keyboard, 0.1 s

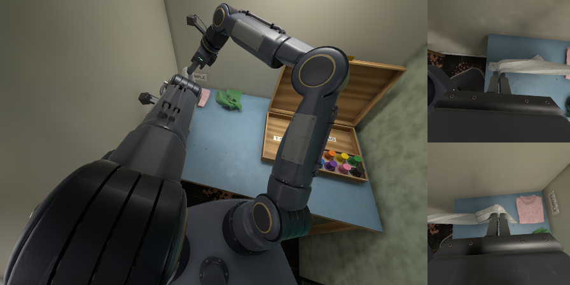R -90 377 587, -59 79 16, 27 0 96, 4. L -163 457 329, -41 90 11, 26 0 97, 3. Base. Head -15 57. Camera 705, 0 84 54, 100 0 0

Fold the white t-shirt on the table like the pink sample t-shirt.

R> d9 f9 s3 l2 x3 L> d9 f8 s3 l1 x1
